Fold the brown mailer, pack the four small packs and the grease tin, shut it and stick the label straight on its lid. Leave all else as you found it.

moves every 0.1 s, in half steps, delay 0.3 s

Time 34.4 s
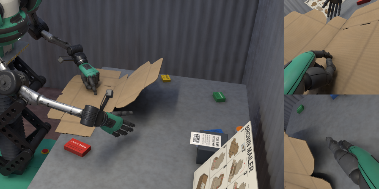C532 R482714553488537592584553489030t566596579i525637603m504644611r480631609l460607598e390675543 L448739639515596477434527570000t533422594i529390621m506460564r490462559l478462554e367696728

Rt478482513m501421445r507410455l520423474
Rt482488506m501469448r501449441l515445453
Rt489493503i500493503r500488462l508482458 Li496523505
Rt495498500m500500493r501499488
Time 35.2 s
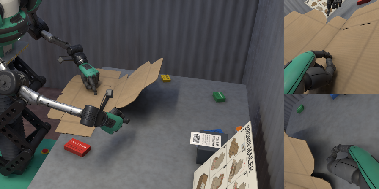C532 R482714553488537592584553489000t533579595i529611621m505539568r490537563l478537556e390675543 L448739639515596477434527570000t533422594i528390621m506460564r490462559l478462554e367696728

R421524503500480520500
R433532510500484517500
R455544516500490510500 Li498523505
R478538528501494504500
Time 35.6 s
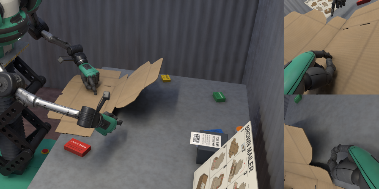C532 R473717554478536591579561495000t532578595i529610621m505540564r490537559l478537555e385677541 L448739639515596476434527570000t533422594i528390621m506460564r490462559l478462554e367696728

R495518544e486514505
R496500545
R486486538
R474474532
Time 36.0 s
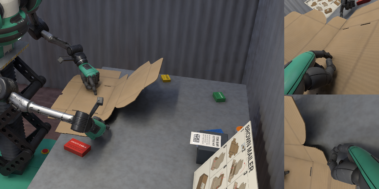C532 R462725557467534588574567502000t532578594i529610621m505540564r490537559l478537555e380681541 L448739639515596477434527570000t533422594i529390621m506460564r490462559l478462554e367696728

R465466526
R462462530
R470462540501500502500i500498501 Li497522505
R481468551
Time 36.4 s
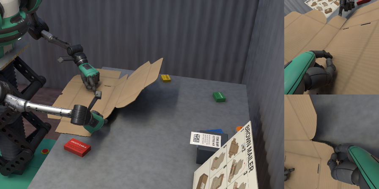C532 R458722566467534588574567502000t532578594i529610621m505540564r490537559l478537555e373685540 L448739639515596477434527570000t533422594i529390621m506460564r490462559l478462554e367696728

R494476559i500497502
R506486562
R519498563
R528508559i501499500
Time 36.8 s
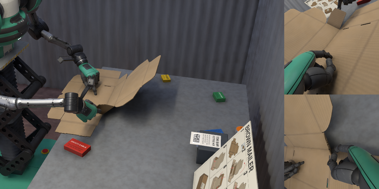C532 R452715573468534588574568501000t532578594i529611621m505540564r490537559l478537555e364687538 L448739639515596477434527570000t533422594i529390621m506460564r490462559l478462554e367696728

R533518552
R535528544
R533534535
R525528521
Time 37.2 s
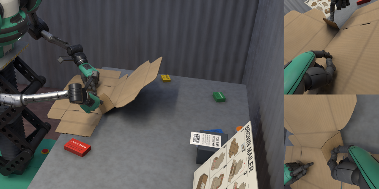C532 R454714588467533588574568502000t532578594i528609622m505540564r490537559l478537555e367689542 L448739639515596477434527570000t533422594i529390621m506460564r490462559l478462554e367696728

R513514508
R492494493
R473472477
R464464462i500502499
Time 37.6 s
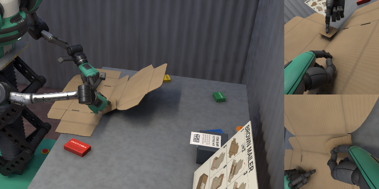C532 R461720595467533588574568502000t532578594i529608622m505540564r490537559l478537555e373690548 L448739639515596477434527570000t533422594i529390621m506460564r490462559l478462554e367696728

R465468449
R469482441
R477496435
R488502449
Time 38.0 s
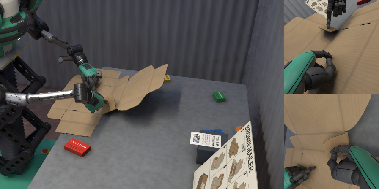C532 R457716592467534588574567502000t532578594i529609622m505540564r490537559l478537555e369690544 L448739639515596476434527570000t533422594i529390621m506460564r490462559l478462554e367696728

R495502476
Ri499499500
hold
hold
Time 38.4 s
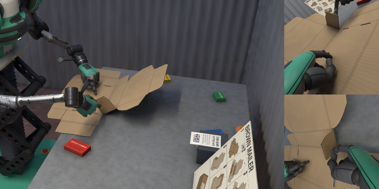C532 R451713578467533588574568502000t532578594i529610621m505540564r490537559l478537555e364688539 L448739639515596477434527570000t533422594i529390621m506460564r490462559l478462554e367696728

hold
hold
R503502500
hold
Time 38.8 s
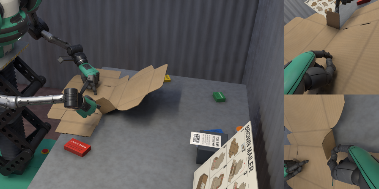C532 R450713578467533588574568502000t532578594i528609621m505540564r490537559l478537555e363687538 L448739639515596477434527570000t533422594i529390621m506460564r490462559l478462554e367696728

R503500500
hold
hold
R454504484503506483500 L503522510515516514500
R406510467508514467500e352504477 L512518516520532520500
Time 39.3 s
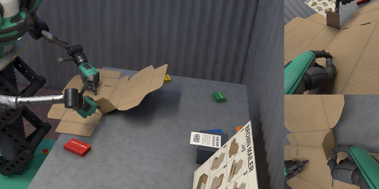C532 R451713577467533588574568502000t532578594i528609621m505540564r490537559l478537555e364687538 L448739639515596477434527570000t533422594i529390621m506460564r490462559l478462554e367696728

R387512461510516460500 L515518521524540522500
R387512464511514457500 L517520520525542524500
R386526469515514457500 L520522517525542524500
R386542477521514457500 L522524516527544523500i497524506
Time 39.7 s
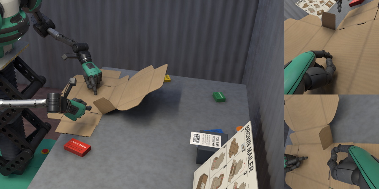C532 R438714573478534591583555499000t532578594i528609621m505540564r490537559l478537555e348688536 L450738640506598479443521580000t533422594i529390621m506460564r490462559l478462554e375694731

R387554484525512457500 L521526515528544524500
R389562490530510456500 L520528510529544523500
R404576498532508459500 L511530509526532518500
R424588504534506462500
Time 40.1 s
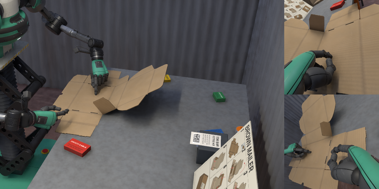C532 R417719568495529596595529496000t532578594i528609621m505540564r490537559l478537555e316689547 L455736641493599488466509593000t533422594i529388621m506460564r490462559l478462554e393689730

R451592514532502466500e555536521 Li496527506
R475590523527498473500e580536498 Li496528506
R494576539523496481500e584534500
R513544575515496489500
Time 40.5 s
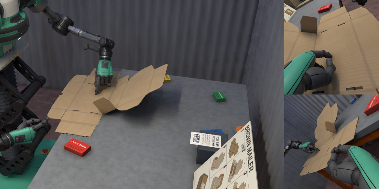C532 R395736567508502600600498492000t532578594i528609621m505540564r490537559l478537555e311694565 L458735642482598496486502599000t533422594i530387621m506460564r490462559l478462554e403687723

R526516607505496494500e506512538
R532506618502498496500e487502527 Li495528505
R531504616503500498500e491502529 L490536510520504503500
R529502610504500499500e495504531 Li495529505
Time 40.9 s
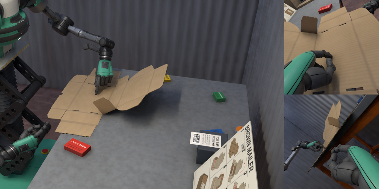C532 R394748576505486599599487493000t532578594i528609621m505540564r490537559l478537555e325701568 L458735642482598496485502599000t533422594i530389621m506460564r490462559l478462554e403687723

R527498602e497504530 Li496529505
R521494586500500500500e493502528 Li496529505
R516482563e482496513 L492536513
R509460533500502503500e462486496 Li495530506
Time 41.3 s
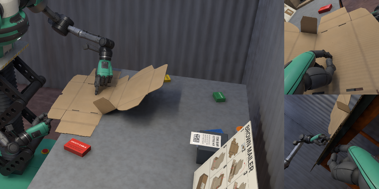C532 R400749604503483598598484494000t532578594i528609621m505540564r490537559l478537555e324702574 L458735641482598496486502599000t533422594i529389621m506460564r490462559l478462554e403687723

R504442509499502506500e449478495
R512436499499504508500i501499501e448478503
R525434497498506514500i503501500 Li495531506
R536436496493508520500
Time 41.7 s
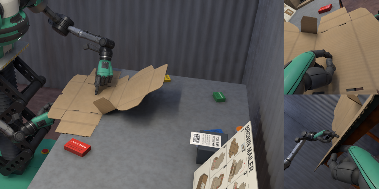C532 R403744616504483598598484493000t532578594i528609621m505540564r490537559l478537555e320701577 L458735641482598496486502599000t533422594i529389620m506460564r490462559l478462554e403688723

R546440496489510525500i506504499
R557452493487510529500i507505498
R562464490484506532500i506506498
R562476490482504530500i506506498
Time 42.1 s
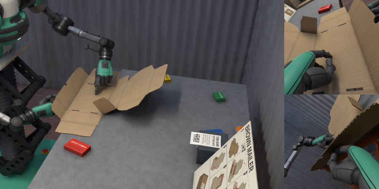C532 R408729615511489599599498489000t532578594i524605623m505540564r490537559l478537555e309695576 L458735642482598496486502599000t533422594i529389621m506460564r490462559l478462554e403688723

R547488490485504521500i505508497
R505502496499502498500
R466514505511500477500i502509497 Li495532506
R448526511518498470500i502510496
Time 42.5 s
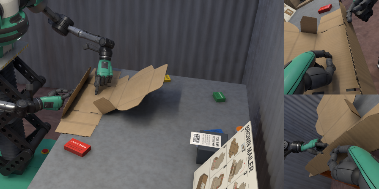C532 R418723614516501599597517484000t532578594i529603624m505540564r490537559l478537555e309692563 L458735642482598496486502599000t533422594i529389621m506460564r490462559l478462554e404688723

R454528509516496471500
R475518503i501507497
R494508499504498495500i500505498
Ri499504498
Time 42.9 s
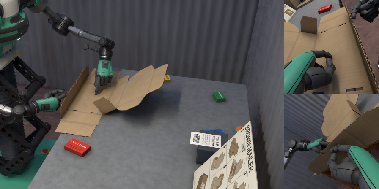C532 R412725615515493599599505485000t532578594i533611621m505540564r490537559l478537555e306693571 L458735642482598496486502599000t533422594i529388621m506460564r490462559l478462554e404688723

R503502500500500500500 Li495532505
R500508490497500500500i498503499
R486526458493500498500i497501500
R478536427486500501500i496498501e496490464 Li495533505
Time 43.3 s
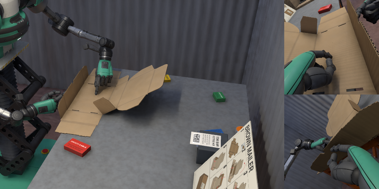C532 R410726615513489599599501487000t532578594i533614620m505540564r490537559l478537555e307694575 L458735641482598496486502599000t533422594i529389621m506460564r490462559l478462554e404688723

R478522412478498514500i496497501
R481502407473498527500
R488486409471496538500i499499500
R497476415472492543500i501498500
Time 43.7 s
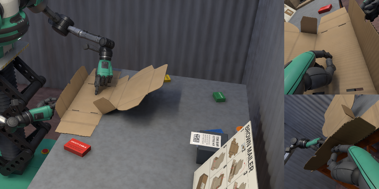C532 R407732604513498599599500487000t532578594i529613620m505540564r490537559l478537555e306693571 L458735641482598496486502599000t533422594i529389621m506460564r490462559l478462554e404688723

R506472424474488546500i501498501
R518472437477484544500i502499501
R539478459484484532500e567448399
R559486476490486520500i501500500e580476429
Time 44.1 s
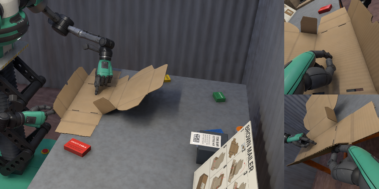C532 R404730587508519598597522488000t532578594i527611621m505540564r490537559l478537555e302680550 L458735641482598496486502599000t533422594i529390621m506460564r490462559l478462554e404688723

R569488489493486515500i501501499
R573484501492484513500
R569482514491482514500
R563480528489480515500
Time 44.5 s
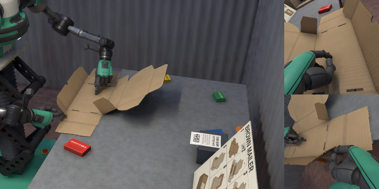C532 R412726577489533594589545495000t532578594i529608622m505540564r490537559l478537555e315669528 L458735641482598496486502599000t533422594i529390621m506460564r490462559l478462554e403688723

R552480541489478513500i501502499
R541482549489476508500
R528488552485466503500i499500500
R515492551484456499500
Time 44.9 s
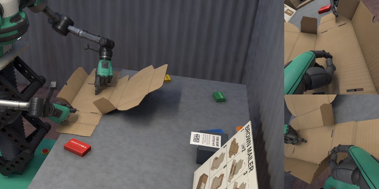C532 R424722581472537589584555504000t532578594i529610621m505540564r490537559l478537555e334671522 L458735641482598496486502599000t533422594i529390621m506460564r490462559l478462554e403687723

R503498548485454496500
R491504546488458497500
R482508540490466497500
R480508530493478498500
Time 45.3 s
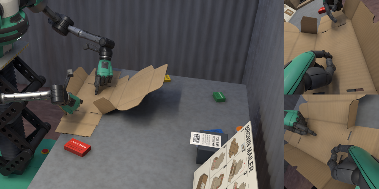C532 R428720591448545573579557521000t532578594i529610621m505540564r490537559l478537555e351677526 L458735641482598496486502599000t533422594i529390621m506460564r490462559l478462554e403687722

R489506515496490498500
R503502500500502500500
R521494477506516501500
R529490459510532503500
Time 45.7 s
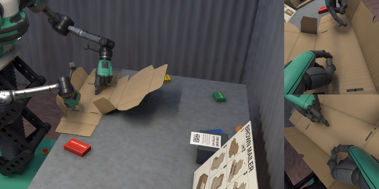C532 R423722597435550557574558534000t532578594i529610621m505540564r490537559l478537555e358680529 L458735641482598496486502599000t533422594i529390621m506460564r490462559l478462554e403687722

R522494449514544505500
R508500447515548504500
R493506446516546501500
R485510452513538498500
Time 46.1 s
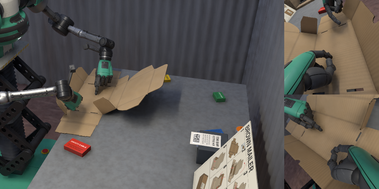C532 R427720592445547569579557524000t532578594i529610621m505540564r490537559l478537555e355679528 L458735641482598495486502599000t533422594i529390621m506460564r490462559l478462554e403687722

R490508473507522500500
R500504493503506500500
hold
hold
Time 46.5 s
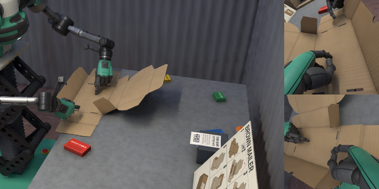C532 R426721583467539586583556506000t532578594i529610621m505540564r490537559l478537555e340673523 L458735641482598495486502599000t533422594i529390621m506460564r490462559l478462554e403687723

hold
R481498474502508486500e464464482
R460494452503516473500
R450494445503516470500
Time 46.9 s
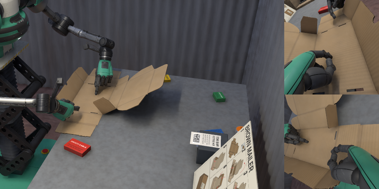C532 R426721582470538587583555505000t532578594i529610621m505540564r490537559l478537555e339673523 L458735641482598495486502599000t533422594i529390621m506460564r490462559l478462554e403687723

R447498445504516465500e398494533
R445504441505520459500
R441522447507520455500
R442544461507516452500
